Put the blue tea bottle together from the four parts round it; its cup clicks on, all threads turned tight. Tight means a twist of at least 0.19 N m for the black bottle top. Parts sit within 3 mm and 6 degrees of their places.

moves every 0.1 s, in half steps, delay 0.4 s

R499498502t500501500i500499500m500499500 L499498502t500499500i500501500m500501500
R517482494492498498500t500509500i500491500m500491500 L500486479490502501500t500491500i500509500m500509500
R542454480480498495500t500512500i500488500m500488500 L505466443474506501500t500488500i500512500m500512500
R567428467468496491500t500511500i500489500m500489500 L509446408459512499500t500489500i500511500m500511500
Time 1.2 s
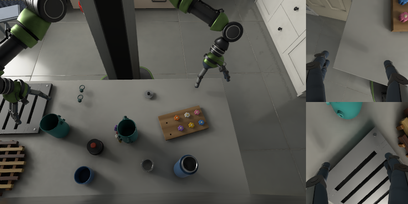C564 R374673329503598482440487421126t500425646i512574647m488574647e413592390 L576673366520592466403513478126t500575645i512426647m488426647e513592432

R582410458462496490500t500510499i500490499m500490499 L510434390452514500500t500489500i500511500m500511500
R592408454463494488500t500511500i500489500m500489500 L510428383446514501500t500489500i500511500m500511500
R595412451467494485500t500511500i500489500m500489500 L509424380446514501500t500489500i500511500m500511500
R599420444472496484500t500512500i500488500m500488500 L509422380446514501500t500489500i500511500m500511500
R602428439477496484500t500511500i500489500m500489500 L508420382446514501500t500499500i500501500m500501500
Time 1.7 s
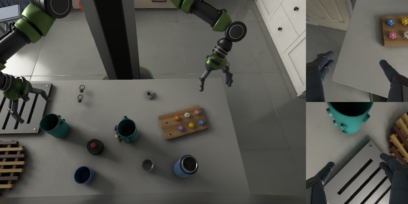C564 R382665324506595470441479422107t500437646i512561647m488561647e417592395 L576666354518585451402509481108t500563646i512438647m488438647e515592431

R607440435480498486500t500511500i500489500m500489500 L505420383446514501500t500487500i500510500m500510500
R611448433483500486500t500501500i500499500m500499500 L503420384446512501500t500497500i500503500m500503500
R615458433487502486500t500513498i500490499m500490499 L502418385447512499500t500496500i500504500m500504500
R618464432492502486500t500504500i500496500m500496500 L501418390450512499500t500488498i500510499m500510499
R622472437495504488500t500504500i500495500m500495500 L502426404456510500500t500500499i500500499m500500499
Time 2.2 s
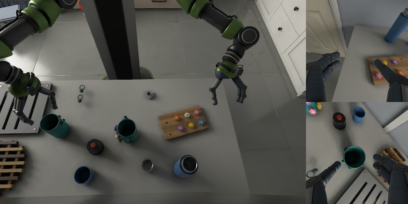C564 R404646311516585450441468426074t500454646i512545647m488545647e421591404 L578649326510559420401502489083t500550646i512451647m488451647e524592425

R626476439497504489500t500516497i500487498m500487498 L500442424465508501500t500502500i500499500m500499500
R630480444499506490500t500499500i500499500m500499500 L500462452477504500500
R631480449502508489500t500498500i500502500m500502500 L498478476487502499500
R634484455505508491500
R635484458507508492500
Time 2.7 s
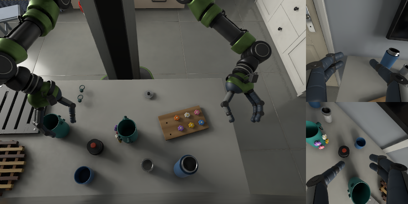C564 R431637296522579444436468430058t500462645i512537647m488537647e415592402 L579631301502525403400500498064t500540645i512459646m488459646e535589413

R638484462508510491500
R639484463509510492500
R640484466511510493500
R640482470513510494500
R640480475513510494500
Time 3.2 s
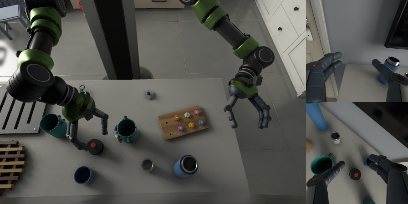C564 R461634285523580444430474433057t500463645i512537646m488537646e414592389 L579627296501517401400500499072t500545646i512456647m488456647e538587408

R639478476515512495500t500499500
R639478479515512495500
R638476481516512496500
R639474484516512496500
R638472485516512496500
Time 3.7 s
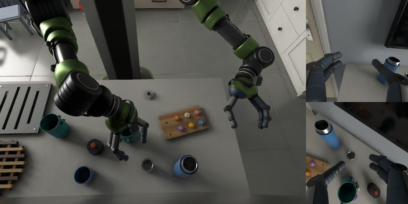C564 R492630278523584450424483437057t500463645i512537646m488537646e423590372 L579627296501517401400500499072t500545646i512456647m488456647e538587409

R636470489516512496500
R632468491516512496500
R614470495514512496500
R587476497511510497500
R553484501506506497500
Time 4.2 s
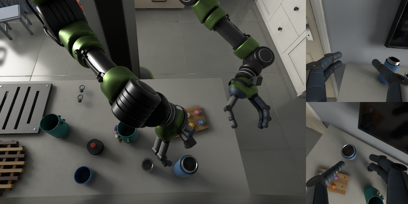C564 R524625274520589459418493444058t500462645i512537646m488537646e441581355 L579627296501517401400500499072t500545646i512456647m488456647e538587409

R523490500504502498500
hold
hold
hold
hold
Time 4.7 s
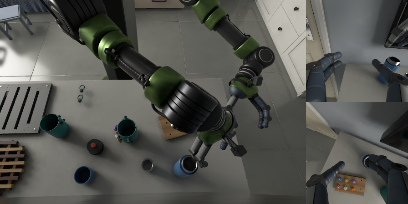C564 R545621273519592466414499450058t500462645i512537646m488537646e458568345 L579627296501517401400500499072t500545646i512456647m488456647e538587409

hold
hold
hold
R495496504 L494496503
hold
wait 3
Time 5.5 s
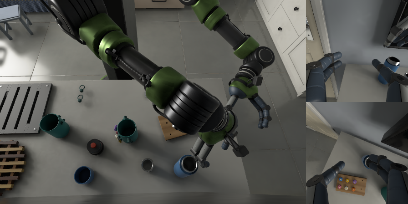C564 R546620272519592466414500450058t500462645i512537646m488537646e459567344 L579627296501517401400500499072t500545646i512456647m488456647e538587409

B498501495
B494504482
R495498501 B489509465
B485513450
B482516440
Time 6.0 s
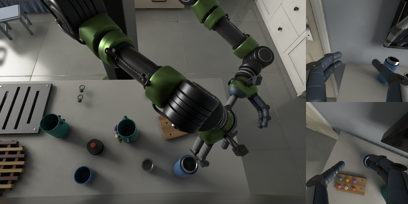C564 R546620273519592466414500450058t500462645i512537646m488537646e459567345 L578627296501517401400500499072t500545646i512456647m488456647e538588409

B480517434
B480517435
B482516441
B486513452
B490509466
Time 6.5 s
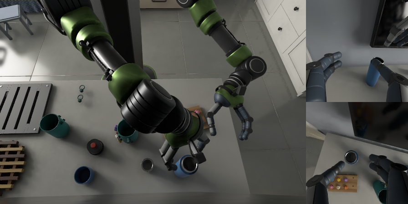C564 R518620269513592463406500467058t500462645i512537646m488537646e446567357 L555627286482517403402500518072t500545646i512456647m488456647e536588405

B496504484
hold
L497498501
hold
hold
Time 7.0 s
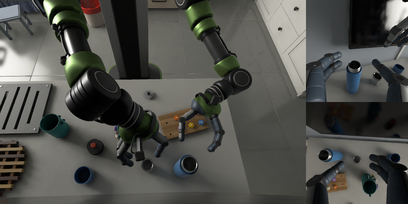C564 R497620270507592462402500482058t500462645i512537646m488537646e439567367 L536627281467517407406500533072t500545646i512456647m488456647e535587401

hold
hold
hold
hold
hold
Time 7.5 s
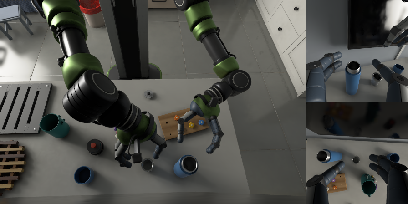C564 R496620269507592462402500482058t500462645i512537646m488537646e439567367 L536627281467517407406500533072t500545646i512456647m488456647e535587401

hold
hold
hold
R498502503 L498502503
R498514503e500512496 L499514502e502514497
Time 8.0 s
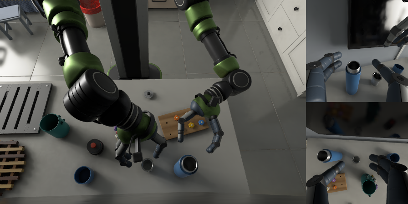C564 R496620270507592462402500482058t500462645i512537646m488537646e439567367 L536627281467517407406500533072t500545646i512456647m488456647e535587401

R497530501e500528496 L497530501e502532497
R497546501e500544496 L497544501e502546497
R497556501e500548496 L497556501e501548494
R498560503e502548497 L499560502e504548493
R498554503e502548497 L498556503e504548493
R498548503e502546497 L498548503e502548497
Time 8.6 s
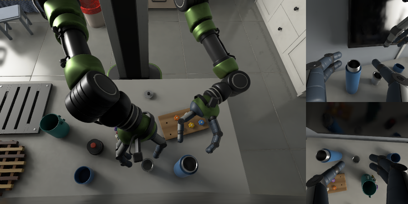C564 R496623270507592462402500482058t500462645i512537646m488537646e439570367 L536630281467517407406500533072t500545646i512456647m488456647e535590400

R499546502e502546497 L498546503e502548497
R499548502e500546496 L499546502e502548497
R499546502e500546496 L499548502e502550497
R496548502e500548496 L497548501e502550497
R496548502e499548497 L497548501e502550497
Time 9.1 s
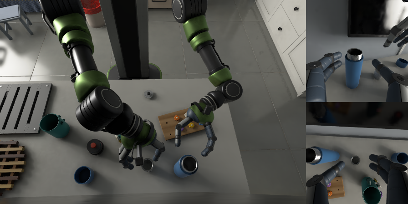C564 R496636270507592462402500482058t500462645i512537646m488537646e439581367 L536643281467517407406500533072t500545646i512456647m488456647e536601400

R496548502e499548497 L497546501e502550497
R499548502e502548497 L499548502e502550497
R499544502e502548497 L498544503e501550498
R499536502e502548497 L498536503e499552502
R499522502e501534498 L499522502e499536502
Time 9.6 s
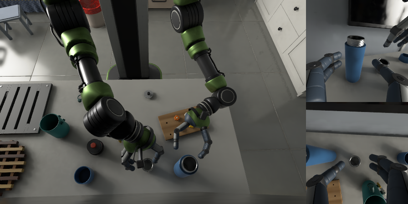C564 R496648270507592462402500482058t500462645i512537646m488537646e439595367 L536655281467517407406500533072t500545646i512456647m488456647e536615400

R498508503
hold
L498498503
hold
hold
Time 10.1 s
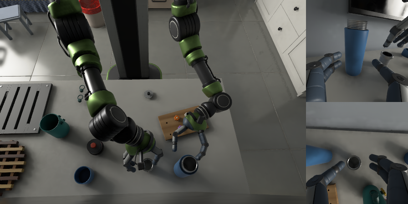C564 R496657270507592461402500482058t500462645i512537646m488537646e439604367 L536663281467517407406500533072t500545646i512456647m488456647e535624401

hold
L495496481
L492496463
L488498449
L487502451
L488502461
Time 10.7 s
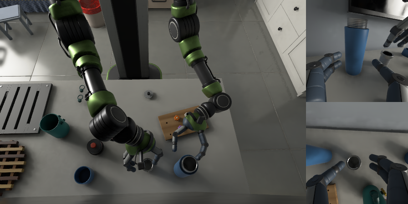C564 R496657270507592462402500482058t500462645i512537646m488537646e439604367 L536663281467517407406500533072t500545646i512456647m488456647e535624401

L488502472
L491500483
hold
L497498498
hold
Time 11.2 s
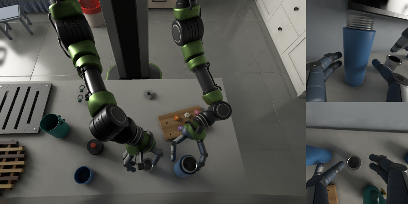C564 R496657270507592462402500482058t500462645i512537646m488537646e439604367 L534664271467517407406500533072t500545646i512456647m488456647e538620391

hold
L499498502
hold
Lt500496500i500504500m500504500
Lt500489500i500512500m500512500
Lt500489500
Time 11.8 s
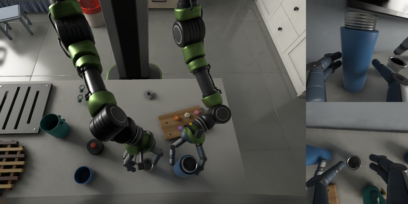C564 R496657270507592462402500482058t500462645i512537646m488537646e439604367 L533664269467517407406500533072t500545646i512456647m488456647e538619389

Lt500499500i500501500m500501500
Lt500490498i500506499m500507499
Lt500473492i500519496m500520496
Lt500459483i500532491m500532491
Li500532490m500533490
L498494508t500459482i500537488m500538488
L492476534500506500500t500460483
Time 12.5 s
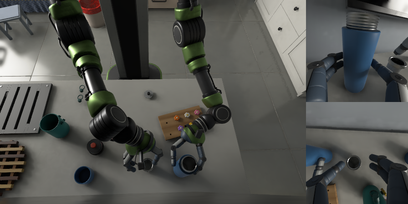C564 R496657270507592462402500482058t500462645i512537646m488537646e439604367 L533664269467517407406500533059t500538646i512463647m488462647e538619388

L484454567500512500500
L475440599500516500500
L464438613498518499500
L452448618499518502500
L442458619499518502500
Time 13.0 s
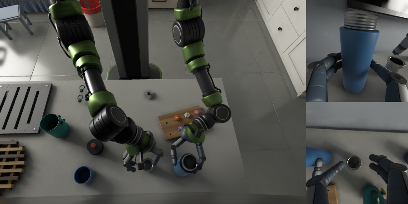C564 R496657270507592462402500482058t500462645i512537646m488537646e439604367 L532662272466517408406500535053t500533644i512464647m488463647e536622394

L431470615500518500500
L423480613500518500500
L413488607502518501500
L406494603502518501500
L399500594502518501500
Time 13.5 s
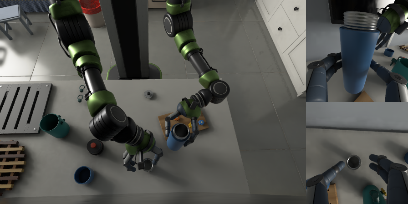C564 R496657270507592462402500482058t500462645i512537646m488537646e439604367 L523651297454518413412499547053t500533644i512464647m488463647e527628417

L393506586502516501500
L384510572502516501500
L377512556499514502500
L371516539497512501500
L367518522
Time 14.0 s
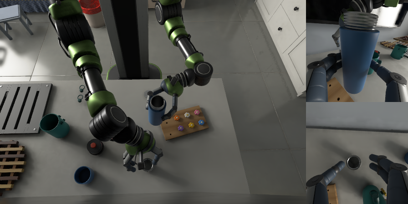C564 R496657270507592462402500482058t500462645i512537646m488537646e439604367 L505649318444519419418499557053t500533644i512464647m488463647e520629433

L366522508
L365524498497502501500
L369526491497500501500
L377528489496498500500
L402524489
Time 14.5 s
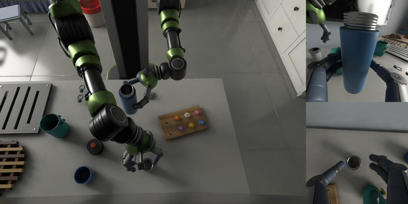C564 R496657270507592462402500482058t500462645i512537646m488537646e439604367 L477653329437519425423498564053t500533644i512464647m488463647e522627445

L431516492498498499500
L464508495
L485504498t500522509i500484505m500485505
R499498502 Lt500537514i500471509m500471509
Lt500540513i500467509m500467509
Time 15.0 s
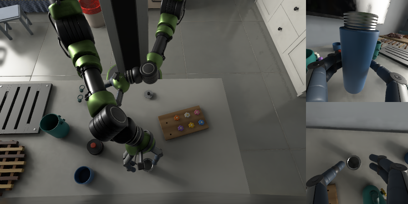C564 R496657270507592462402500482058t500462645i512537646m488537646e439604367 L448659327438517424423500563039t500526643i512471646m488469646e526628437

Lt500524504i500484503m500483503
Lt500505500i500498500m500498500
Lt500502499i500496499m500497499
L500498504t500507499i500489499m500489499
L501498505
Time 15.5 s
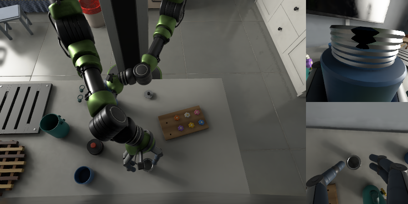C564 R496657270507592462402500482058t500462645i512537646m488537646e439604367 L445660327438517424422500563048t500534646i512469647m488469647e526628436

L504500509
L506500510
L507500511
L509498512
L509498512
